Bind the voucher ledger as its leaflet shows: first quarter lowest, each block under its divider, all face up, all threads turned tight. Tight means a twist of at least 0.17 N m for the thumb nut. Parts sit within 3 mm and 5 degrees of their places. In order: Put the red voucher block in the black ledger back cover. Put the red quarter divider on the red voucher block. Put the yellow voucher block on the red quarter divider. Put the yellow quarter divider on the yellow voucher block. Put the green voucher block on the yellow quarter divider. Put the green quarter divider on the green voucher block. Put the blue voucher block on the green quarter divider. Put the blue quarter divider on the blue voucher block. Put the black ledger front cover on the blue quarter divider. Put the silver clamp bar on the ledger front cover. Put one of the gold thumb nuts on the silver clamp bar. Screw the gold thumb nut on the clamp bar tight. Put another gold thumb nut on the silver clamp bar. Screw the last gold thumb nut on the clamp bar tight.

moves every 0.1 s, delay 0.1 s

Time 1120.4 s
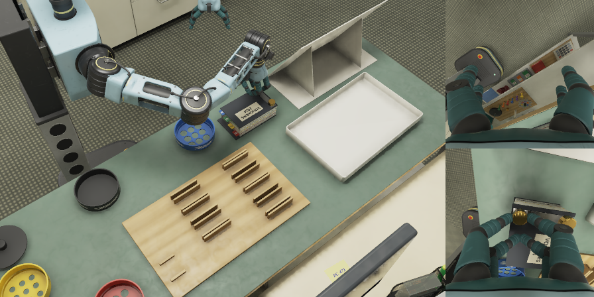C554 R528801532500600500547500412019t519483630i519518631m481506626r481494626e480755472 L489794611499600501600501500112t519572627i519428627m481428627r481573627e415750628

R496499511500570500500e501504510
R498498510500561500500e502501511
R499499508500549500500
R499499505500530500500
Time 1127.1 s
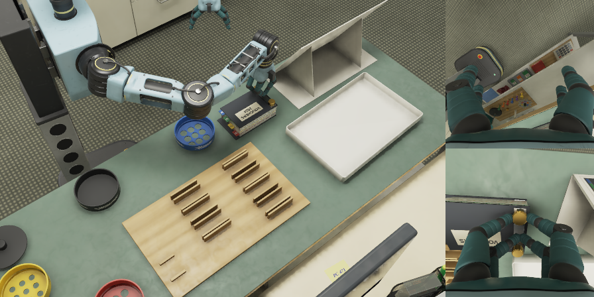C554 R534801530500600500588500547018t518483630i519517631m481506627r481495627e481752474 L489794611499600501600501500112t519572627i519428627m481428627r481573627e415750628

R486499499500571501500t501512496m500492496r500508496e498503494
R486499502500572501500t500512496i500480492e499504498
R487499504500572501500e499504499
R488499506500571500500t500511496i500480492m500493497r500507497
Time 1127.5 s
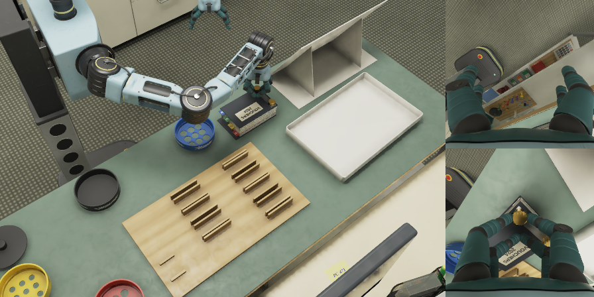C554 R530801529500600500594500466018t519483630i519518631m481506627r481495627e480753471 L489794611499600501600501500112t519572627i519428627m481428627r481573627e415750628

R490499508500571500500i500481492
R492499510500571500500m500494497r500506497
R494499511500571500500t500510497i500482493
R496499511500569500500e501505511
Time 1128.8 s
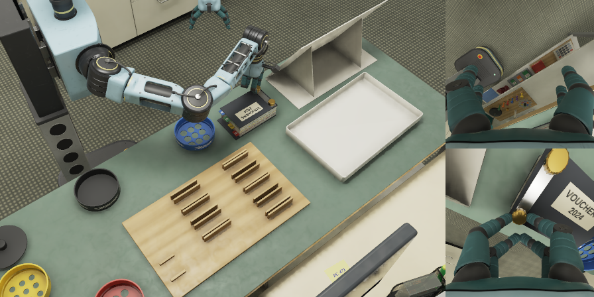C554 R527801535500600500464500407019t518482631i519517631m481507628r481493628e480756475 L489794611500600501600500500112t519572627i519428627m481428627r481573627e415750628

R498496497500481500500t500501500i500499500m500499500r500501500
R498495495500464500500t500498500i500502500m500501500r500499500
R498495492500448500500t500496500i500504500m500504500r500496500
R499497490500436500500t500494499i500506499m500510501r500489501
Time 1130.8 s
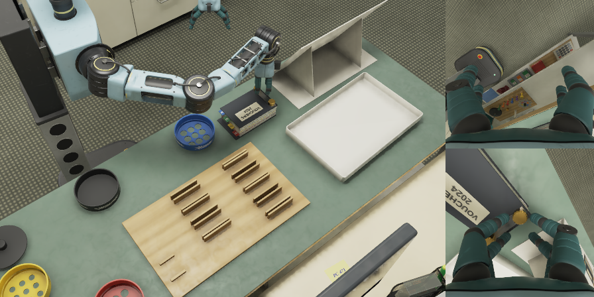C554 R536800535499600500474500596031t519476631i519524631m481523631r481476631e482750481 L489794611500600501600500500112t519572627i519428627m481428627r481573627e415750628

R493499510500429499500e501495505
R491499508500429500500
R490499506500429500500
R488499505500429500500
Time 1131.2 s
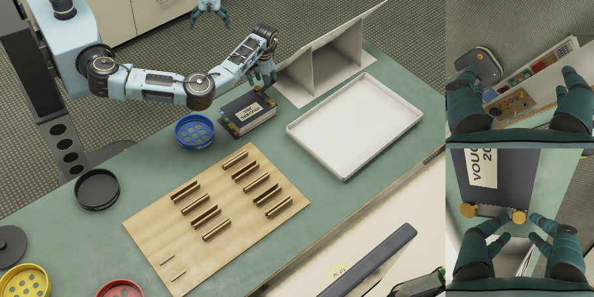C554 R534800538500600500411500545031t519476631i519524631m481523631r481476631e482749481 L489794611500600501600500500112t519572627i519428627m481428627r481573627e415750628

R488499503500429500500
R487499501500429500500
R487499498500429500500e499497491
R488499496500434500500t500510500i500490500m500490500r500511500
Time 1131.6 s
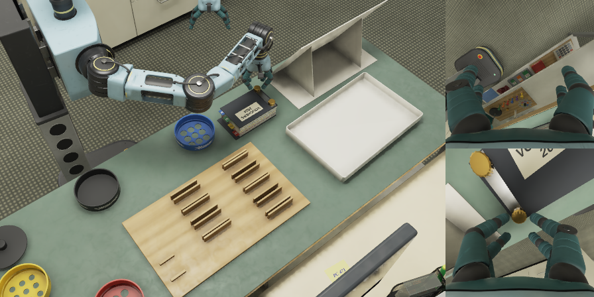C554 R530800538500600500404500474031t519476631i519524631m481523631r481476631e482749479 L489794611500600501600500500112t519572627i519428627m481428627r481573627e415750628

R491499495500444500500t500507498i500490497m500490497r500511497
R494499497500461500500t500504500i500497500m500497500r500503500
R496499498500478500500t500499500m500496501r500504501
Ri500502501m500498501r500502501
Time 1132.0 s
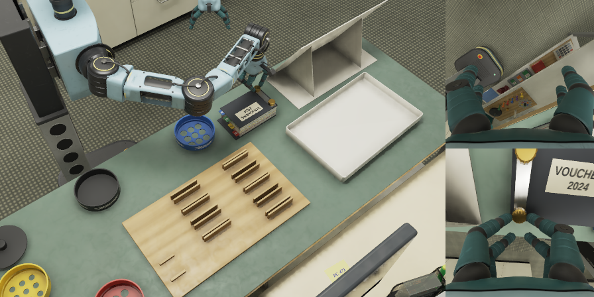C554 R528800537501600500431500427023t519480631i519519631m481516631r481484631e481748476 L489794611500600501600500500112t519572627i519428627m481428627r481573627e415750628

Rt500502499i500499500m500498500r500502500
R499499501500507500500t500514495i500481493m500484492r500516492
R501499502500521500500t500524489i500466482m500470482r500530482
R503500504500539500500t500529484i500460473m500465474r500535474
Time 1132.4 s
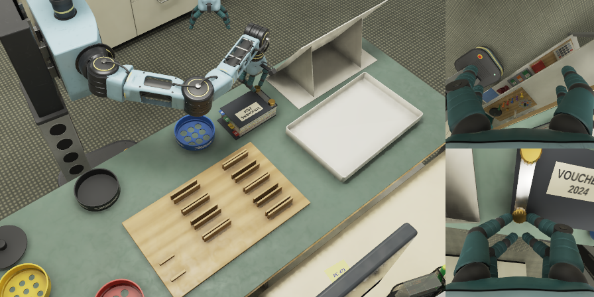C554 R529799537501600500423500436010t519487629i519513629m481505627r481495627e482748476 L489794611500600501600500500112t519572627i519428627m481428627r481573627e415750628

R506502504500555500500i500461474m500472479r500528479
R509506504500567501500t500522488i500468478m500472480r500527480e502501515
R510507502500573501500t500521489i500469480m500474482r500526482
R511508499500575500500i500470481m500475483r500525483
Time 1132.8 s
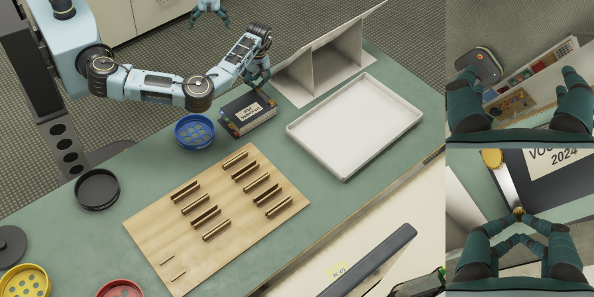C554 R531799539500600500400500496006t519488628i519510628m481505626r481495626e482748480 L489794611500600501600500500112t519572627i519428627m481428627r481573627e415750627

R510508496500576500500t500520490i500471481
R509508493500576500500i500472482m500476484r500524484
R508508491501576500500t500519491i500472483
R505508489501576500500m500477485r500523485e499505496
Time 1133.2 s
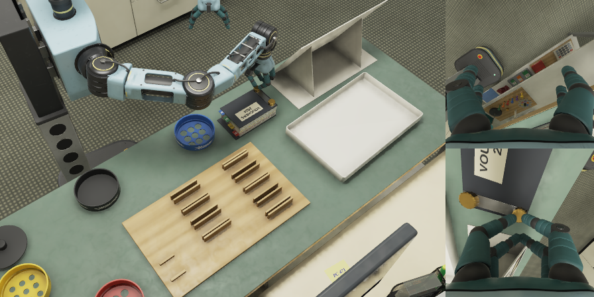C554 R536799537500600499442501581006t519488628i519510628m481505627r481495627e482749482 L489794611500600501600500500112t519572627i519428627m481428627r481573627e415750627

R503508488501576500500e499505494
R500508487500576500500e499504492
R497508487500575500500i500473484m500478486r500522486e498506489
R494508488500575500500e498505487
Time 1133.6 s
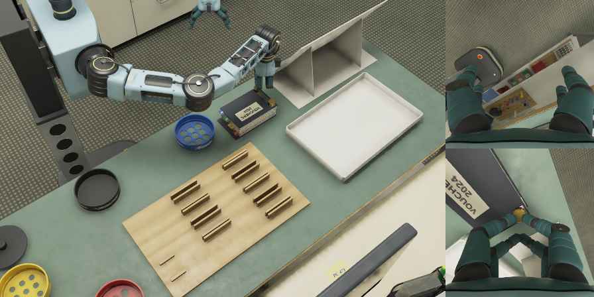C554 R536799533500600500526500597006t518488628i519511628m481505627r481495627e482749480 L489794611500600501600500500112t519572627i519428627m481428627r481573627e415750627

R492508489500576500500t500518492
R490508490500576500500i500473484
R488508493499576500500
R487508495499575500500
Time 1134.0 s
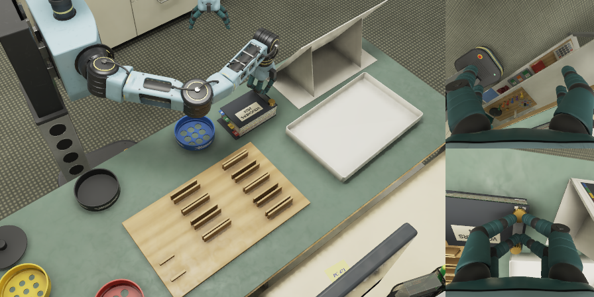C554 R534799530500600501586499551007t518488628i519511629m481505627r481495627e481751475 L489794611500600501600500500112t519572627i519428627m481428627r481573627e415750627

R486508498499575501500
R486508500499575501500e498506494
R486508503499576501500t501517492i500474485m500479487r500521487
R488508505499570501500
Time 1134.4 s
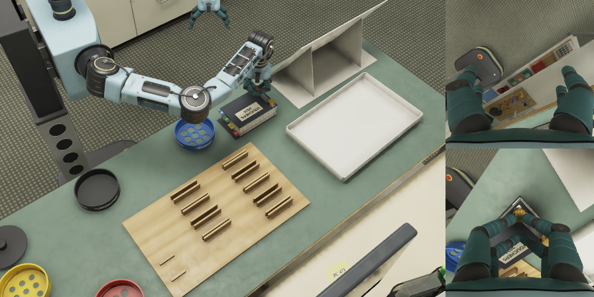C554 R530799529501600501594500467007t518488628i519511629m481505627r481495627e480753471 L489794611500600501600500500112t519572627i519428627m481428627r481573627e415750627

R490508505499559501500
R493508505499542502500
R496508503499524502500
hold
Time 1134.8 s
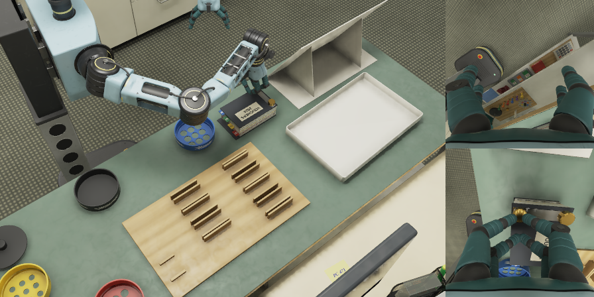C554 R528799531501600501562500422007t518488628i519511629m481505627r481495627e480754471 L489794611500600501600500500112t519572627i519428627m481428627r481573627e415750627

hold
Rt500516493i500475486m500480488r500520488
hold
R498508500499502502500
R497508502499510502500
R497508503499521502500
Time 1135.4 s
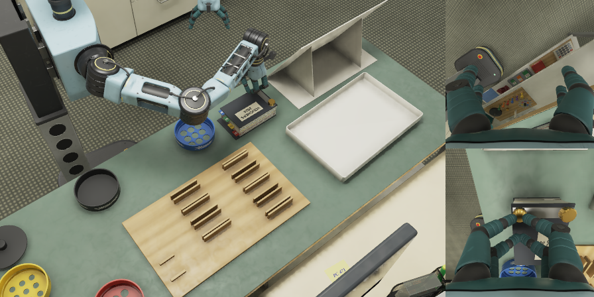C554 R528799531501600501559500419007t518488628i519512629m481505627r481495627e480754472 L489794611500600501600500500112t519572627i519428627m481428627r481573627e415750627

R496508505500536501500m500481488r500519488
R496508507500547501500t501515493i500475487e501504507
R496508509500554502500e501504509
R498508509500555502500e501504510
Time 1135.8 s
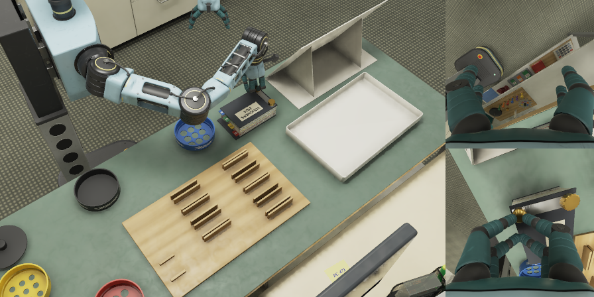C554 R527799533502600501514501401007t518488629i519512629m481505627r481495627e480755473 L489794611500600501600500500112t519572627i519428627m481428627r481573627e415750627

R499508508500549502500e502503511
R500508507500539502500e501504510
R499508504500525502500
R499508502
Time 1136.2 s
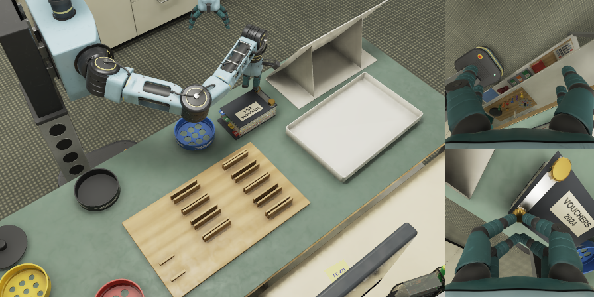C554 R527799535501600500469500405007t518488629i519512629m481505627r481495627e480755476 L489794611500600501600500500112t519572627i519428627m481428627r481573627e415750627

hold
hold
hold
R498508500500501501500t500513494i500479489m500485491r500515491
R498508500500500501500t500503498i500491496m500497498r500503498
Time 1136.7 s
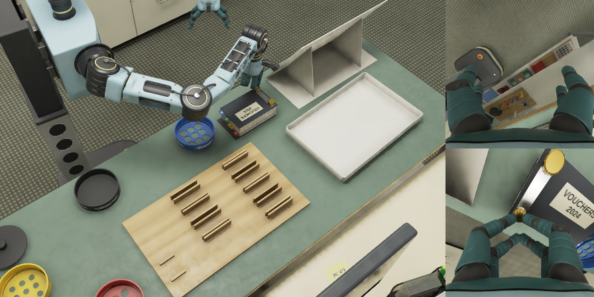C554 R527799536501600500463500407007t518488629i519512629m481505627r481495627e480755476 L489794611500600501600500500112t519572627i519428627m481428627r481573627e415750627

R498505498500491501500t500492502i500506501m500513503r500487503
R498502497500479502500t500488503i500512503m500518504r500482504
R498501494500463502500t500486504i500515504
R498502492500452501500t500485504i500516504
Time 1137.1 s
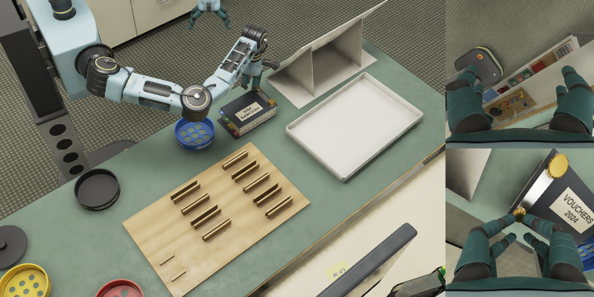C554 R527799535501600500482500402023t518479631i519518630m481519630r481481630e480755475 L489794611500600501600500500112t519572627i519428627m481428627r481573627e415750627

R499501491501445501500t500495501i500512502
R500499491501443500500t500501499i500502500
R502498491500442500500i500498499
R503499493500443500500t500507499i500493499m500494500r500505500e501494498
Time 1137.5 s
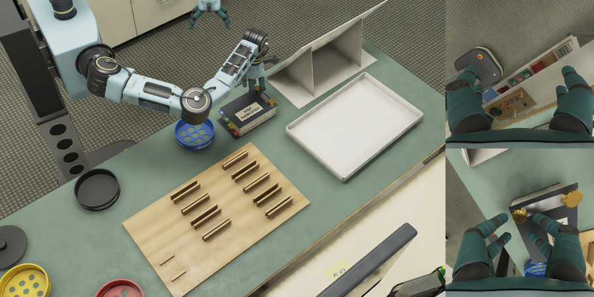C554 R527800532500600500546500411035t518475631i519527631m481523631r481477631e480755472 L489794611500600501600500500112t519572627i519428627m481428627r481573627e415750628

R504499494500451500500t500511500i500487500m500490500r500510500
R504500496500461500500t500510500i500488500m500495500r500505500
R502499497500476500500t500504500i500495500m500495500r500505500
R500500499500488500500t500505498i500491497m500492498r500508498
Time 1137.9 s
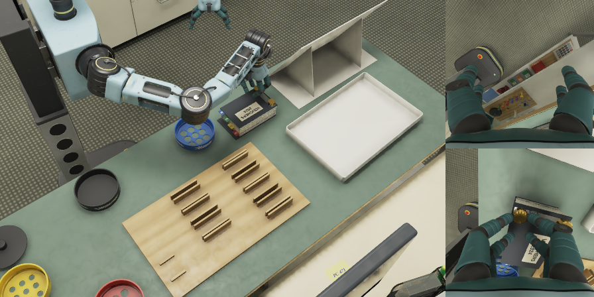C554 R529800530500600500583500444021t519482632i519519632m481516631r481484631e480753471 L489794611500600501600500500112t519572627i519428627m481428627r481573627e415750628

Rt500516492i500475488m500477489r500523489
R499500500500501500500t500525487i500462477m500467479r500533479
R497500502500513500500t500520491i500469484m500479488r500521488
R495501504500527500500t500512495i500477488m500488493r500512493
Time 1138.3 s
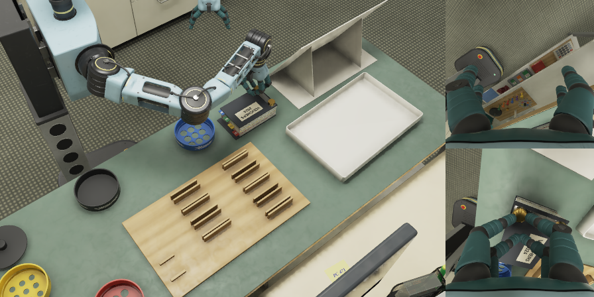C554 R529799530500600501583501444007t518488628i519511629m481505627r481495627e480753471 L489794611500600501600500500112t519572627i519428627m481428627r481573627e415750627

R494504506499546500500i500481490m500487492r500513492
R493505508499560500500t501512495i500480490m500485492r500515492
R494507510499569501500i500479489m500484491r500516491e500505508
R496509511500570501500t502513494i500478488m500483490r500517490
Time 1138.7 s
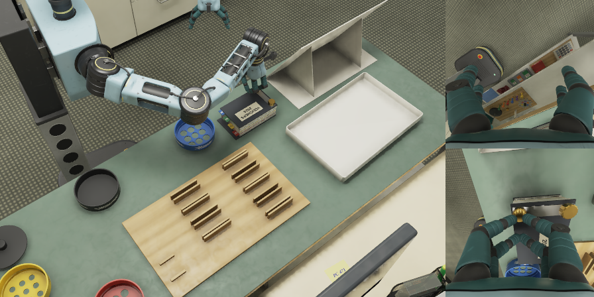C554 R527799532501600501536500407007t517488628i519511629m481505627r481495627e480755472 L489794611500600501600500500112t519572627i519428627m481428627r481573627e415750627

R498509510500562501500t502514493i500477487m500482489r500518489
R499509508500551501500t502515493i500476486m500481488r500519488
R500509505500533501500
Ri500474485m500480487r500520487
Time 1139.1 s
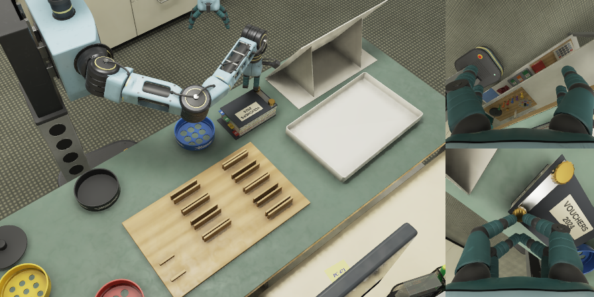C554 R527799535502600500476501403007t517488628i519512628m481505627r481495627e480755475 L489794611500600501600500500112t519572627i519428627m481428627r481573627e415750627

Rt501516492
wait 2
R499506500
R499502500t501510496i500481491m500487493r500513493
R499498500t501493501i500502500m500509502r500491502
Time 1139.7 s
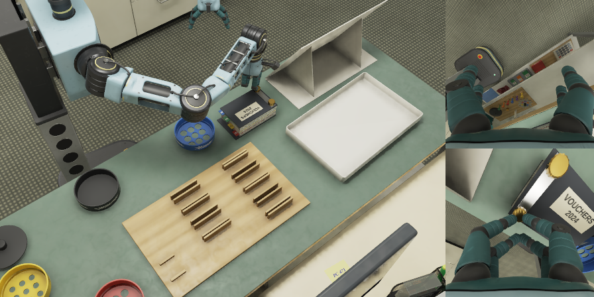C554 R527799535502600500471501404007t517488628i519512628m481505627r481495627e480756475 L489794611500600501600500500112t519572627i519428627m481428627r481573627e415750627

R499491499500500502500t501490503i500509502m500516504r500484504
R497478498500496501500t501476503i500524503m500528504r500472504
R493464496500488501500t501468502i500535502m500535503r500465503
R485454490500471500500t500469500i500534501m500534501r500466501
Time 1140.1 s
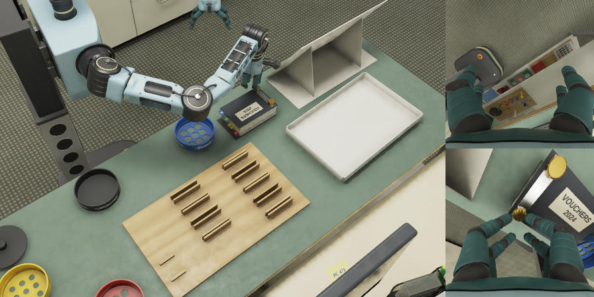C554 R527794535500600500476500403049t518466632i519531632m481530632r481470632e480754475 L489794611499600501600501500112t519572627i519428627m481428627r481573627e415750628

R478451485500454500500t500481499i500522499e499480482
R474452480500442500500i500511499e498471476
R473453479500439500500e496465473
R476459481499446501500t500499500e495468477
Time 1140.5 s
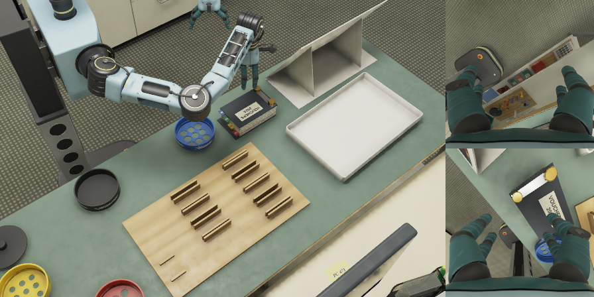C554 R520779530501600501525500403088t518447631i519552631m481552632r481448631e479745467 L489794611499600501600501500112t519572627i519428627m481428627r481573627e415750628

R480467485499457501500e495477485
R487480491499473501500e497486493
R493490496
R497497499500496501500
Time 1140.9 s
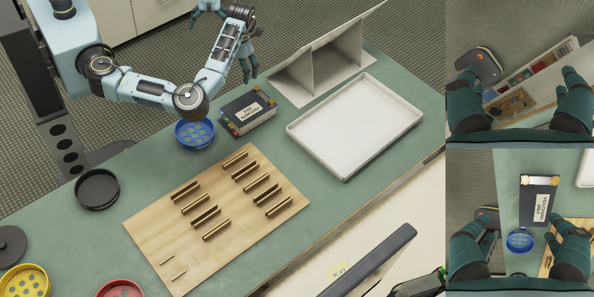C554 R514769525501600500567500426090t518447631i519553631m481552631r481447631e478739462 L489794611500600501600500500112t519572627i519428627m481428627r481573627e415750627

R498498500500499501500
hold
hold
hold
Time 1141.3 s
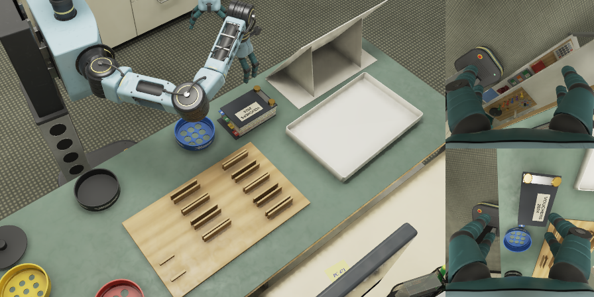C554 R514769525500600500568500427090t518447631i519553631m481552631r481447631e478739462 L489794611500600501600500500112t519572627i519428627m481428627r481573627e415750627

hold
hold
hold
hold
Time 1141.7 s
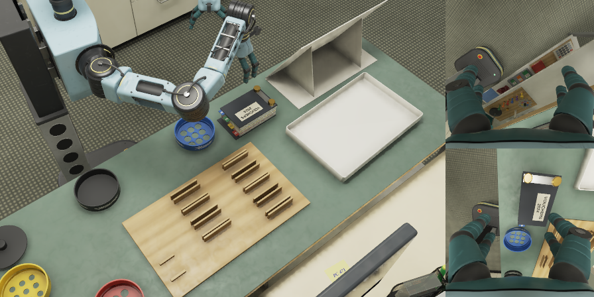C554 R514769525500600500568500427090t518447631i519553631m481552631r481447631e478739462 L489794611500600501600500500112t519572627i519428627m481428627r481573627e415750627

hold
hold
hold
hold
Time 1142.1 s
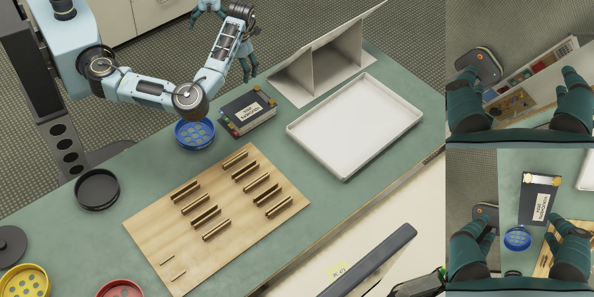C554 R514769525500600500568500427090t518447631i519553631m481552631r481447631e478739462 L489794611500600501600500500112t519572627i519428627m481428627r481573627e415750627

done
